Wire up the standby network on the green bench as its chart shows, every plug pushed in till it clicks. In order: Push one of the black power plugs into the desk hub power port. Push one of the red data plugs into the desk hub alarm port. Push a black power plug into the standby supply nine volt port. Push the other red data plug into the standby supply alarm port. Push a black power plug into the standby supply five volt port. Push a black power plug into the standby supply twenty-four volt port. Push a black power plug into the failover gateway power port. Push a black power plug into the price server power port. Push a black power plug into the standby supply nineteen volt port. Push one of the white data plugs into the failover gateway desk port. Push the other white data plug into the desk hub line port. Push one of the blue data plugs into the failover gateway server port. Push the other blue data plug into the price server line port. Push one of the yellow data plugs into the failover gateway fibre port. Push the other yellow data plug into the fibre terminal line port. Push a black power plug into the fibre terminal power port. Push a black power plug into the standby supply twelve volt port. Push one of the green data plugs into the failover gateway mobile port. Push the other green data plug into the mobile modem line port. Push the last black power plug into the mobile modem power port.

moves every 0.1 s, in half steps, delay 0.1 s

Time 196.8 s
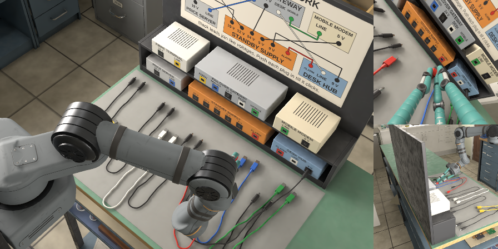C553 R551797443548534581518406529016e522712381

R604506488498524499500
R597510498498522499500
R575512514500514500500
R547514523
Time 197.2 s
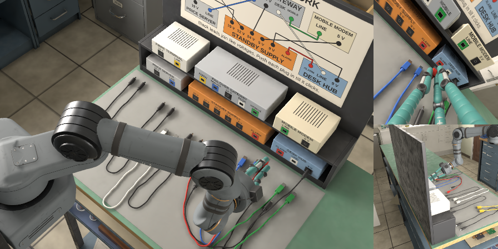C553 R571798443558534574521406526016e523714389

R523510517
R507504508
hold
hold
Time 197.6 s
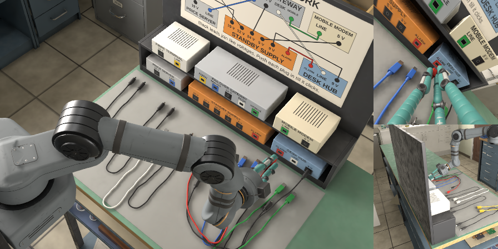C553 R574799445559534573522406526016e523715392

hold
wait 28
R505498509500502500500
R508496517
R510496518
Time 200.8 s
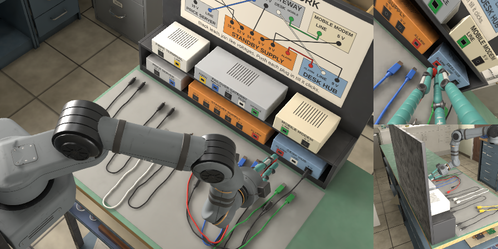C553 R574799446560534573522406526016e523715392

R509498513
R508500510
R509500509
R508500510
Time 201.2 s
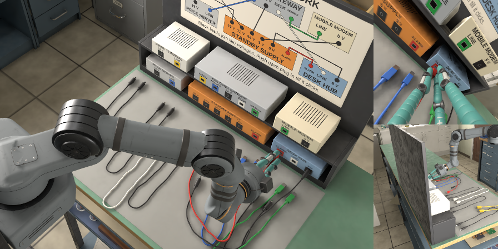C553 R577799449560534573522406526016e523715396

R508500510500502500500
R509500513
R510500516
R510500516
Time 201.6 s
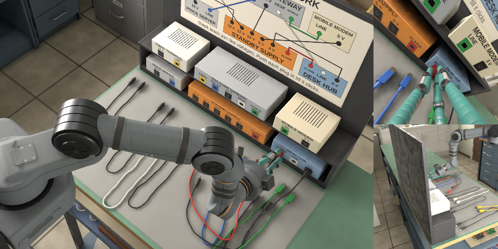C553 R578799450560534572523406526016e522715398

R514500517
R515500520
R515500520501500498500
R512500517
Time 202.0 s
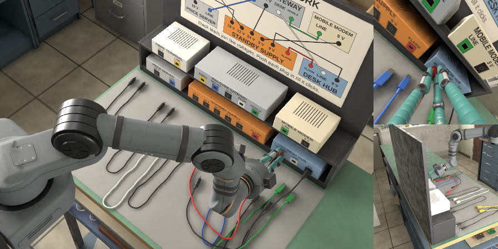C553 R579799451560535572523406526016e523715399

hold
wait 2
R507500510
R502500505
R498500499
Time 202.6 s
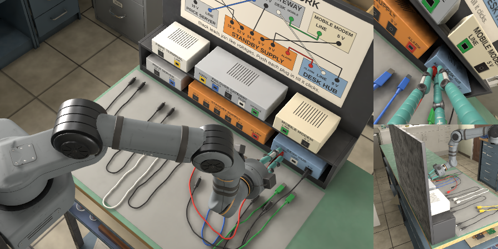C553 R579799451560535572523406526016e522715398

R496500498
R495500498
hold
hold
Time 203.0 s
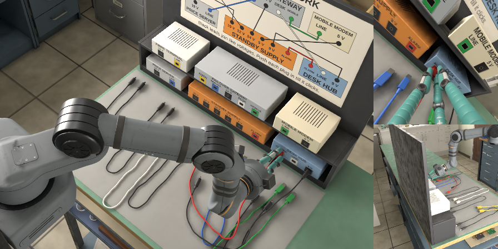C553 R578799451561534572522406526016e522715398

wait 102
R498498499500500500500
hold
hold
hold
R500500500
hold
hold
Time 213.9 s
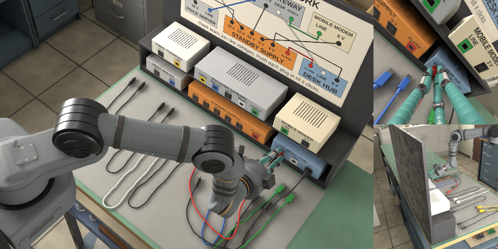C553 R578799451561534572522406526016e522715398

hold
R500500500500500500510
R500500500500500500509
hold
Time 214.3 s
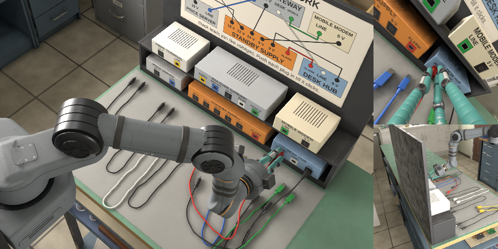C553 R578799451560534572522406526023e522715398

hold
R497498497
R481490478
R462482459500498500500
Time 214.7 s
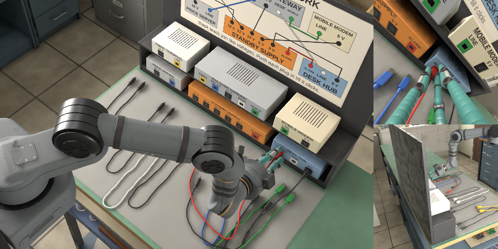C553 R577798450561534572522406526026e522714397

R441480447500496500500
R424486446500492500500
R410494451500488500500
R406498455502484501500
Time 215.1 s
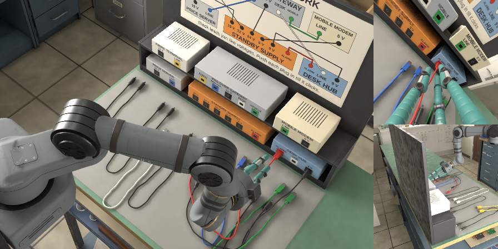C553 R564795440558535574522406528026e522710387

R403500458503484499500
R403502458501484498500
R403502458500484500500
R401502457502484501500
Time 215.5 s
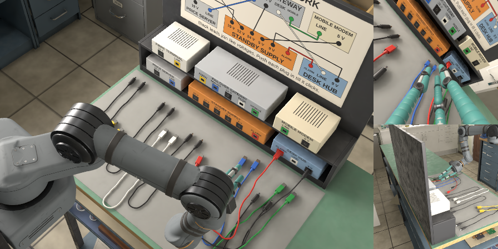C553 R543795431551535579518406530026e518711369

R401502457502484501500
R403504458500484500500e461520397
R406510460500484500500
R414518463500484500500
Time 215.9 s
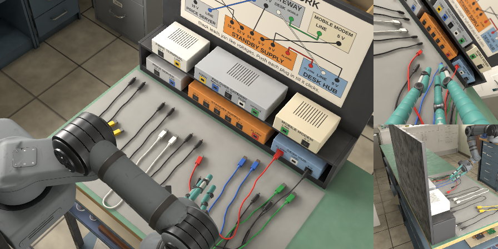C553 R520797421542534584514406531026e507717342

R443530474
R473538488499494502500
R492528499
R497512501
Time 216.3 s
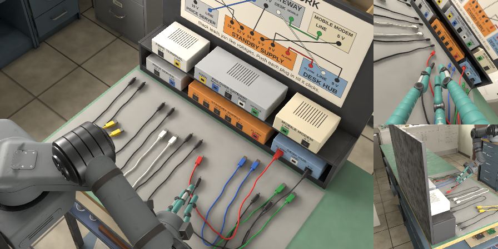C553 R512803418538534586513406531026e501724335

R498504499
hold
hold
hold
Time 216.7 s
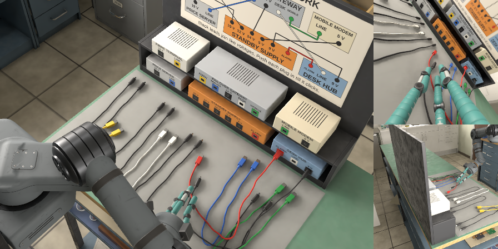C553 R512803417537534586513406532026e501724335

R502498510500500500521
R505498518
R505498522
R505498522
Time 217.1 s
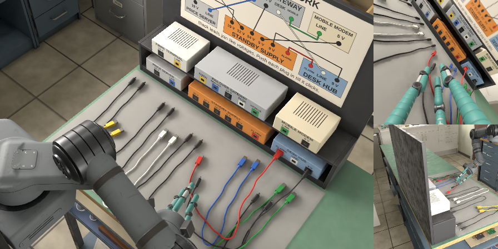C553 R513803421537534586513406532039e503723338

R506496520
R504496520
R504498520
R506498520
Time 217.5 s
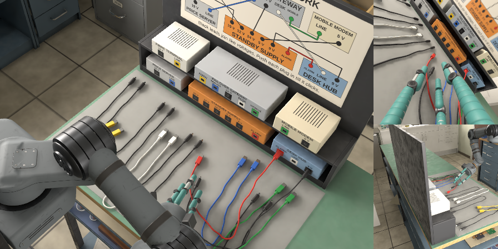C553 R514802425537535586513406532047e505723343

R505498522
R504498521
R504502520
R505506518
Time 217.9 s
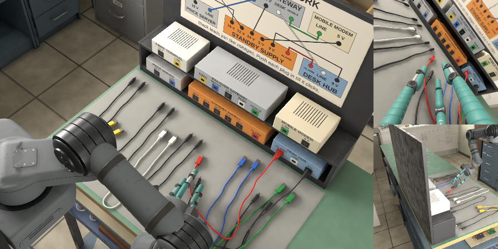C553 R515802429537535586514406532047e507723347

R504512515
R504518511
R504520506
R500520504
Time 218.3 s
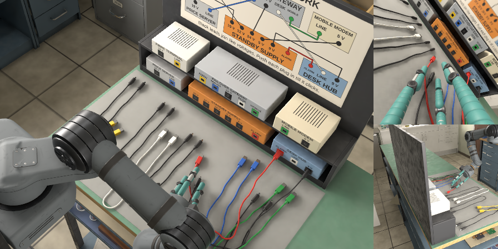C553 R516805432537534586513406532047e509725352

R499516502
R502512501
R505514498
R511516496497500501460
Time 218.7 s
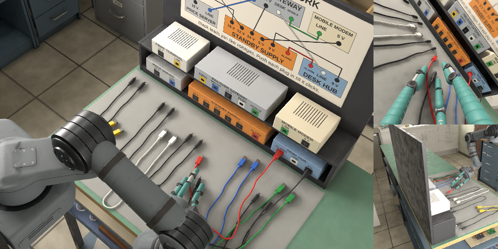C553 R516807432537533587513406530046e508728353

R513520495497500501460
R516522494496502500460
R516522494493502501460
R514520498495500502462
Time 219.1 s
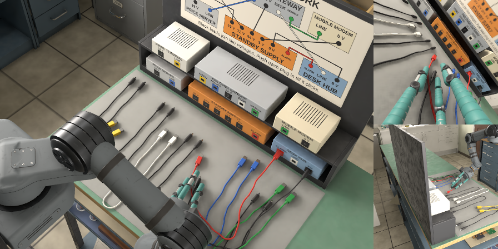C553 R517808431538533587513405530031e508729353

hold
hold
R501506503
R501500503
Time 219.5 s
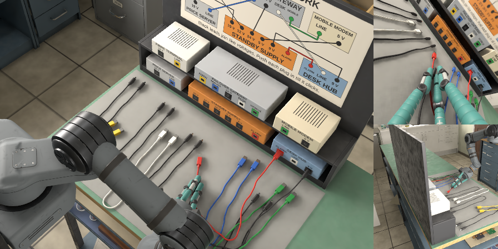C553 R518809431537533587513406530015e508729353

R501478503
R502454501
R500446500
R498454499
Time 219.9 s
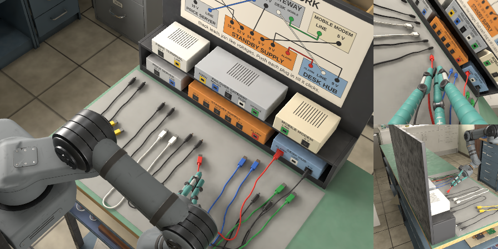C553 R518803431537535586514406532014e510724353

R500472500
hold
hold
hold
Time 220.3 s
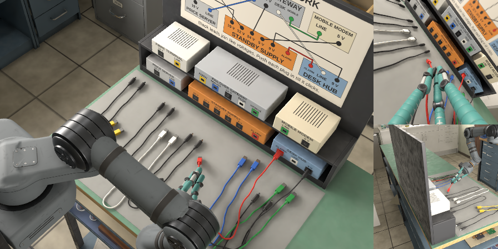C553 R518798431537534586513406531014e510718352

hold
hold
hold
hold
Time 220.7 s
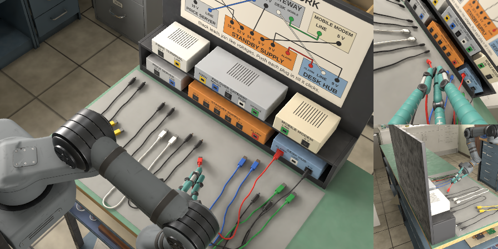C553 R518798431537534586513406531014e510718352

hold
hold
hold
hold
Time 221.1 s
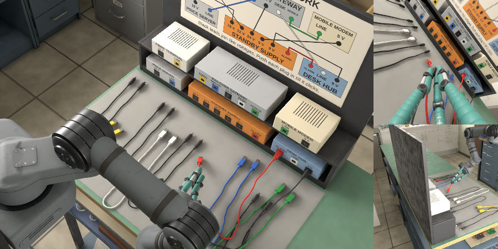C553 R518798431537534586513406531014e510718352

R510498518500504500500e513502524
R523496537500510500500
R535498558500514500500
R543500570500516500500
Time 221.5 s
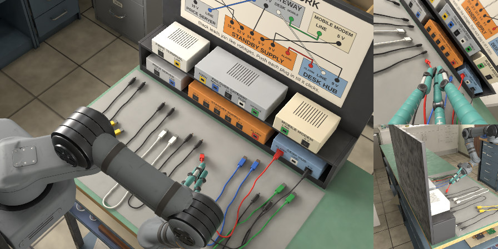C553 R521797436541534585515406531014e513718358

R548500574500518500500
R550500575501520498500
R550500575501520498500
R548502574500520500500
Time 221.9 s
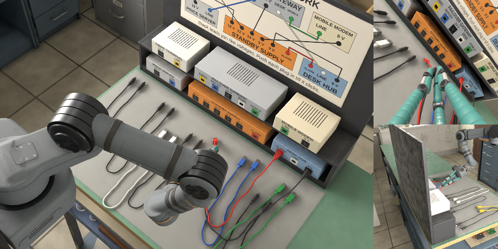C553 R531797452551534579519406529014e517717383

R549504572500518500500
R545506566499514497500
R536506551
R526508534500504500500
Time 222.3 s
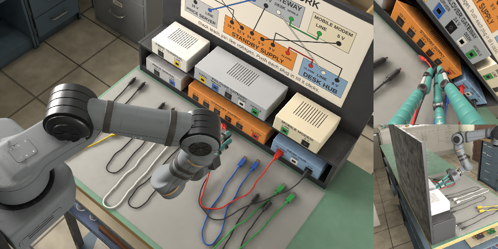C553 R542799468559534573521406527014e515716414

R517504516
R508502506
hold
hold
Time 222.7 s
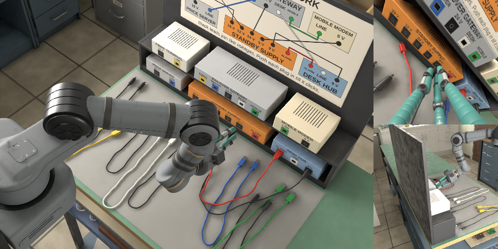C553 R544799470559534573522406526014e515716417

hold
hold
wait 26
R503500508499506502500
R508500512497510501500
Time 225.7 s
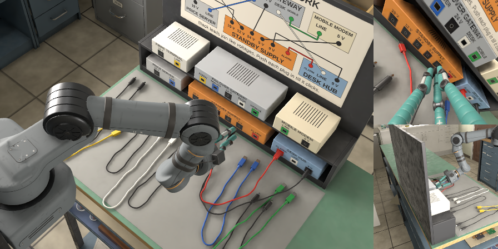C553 R545799471560534572523406526014e514716418

R509500515
R508500512
R508500510
R509500509
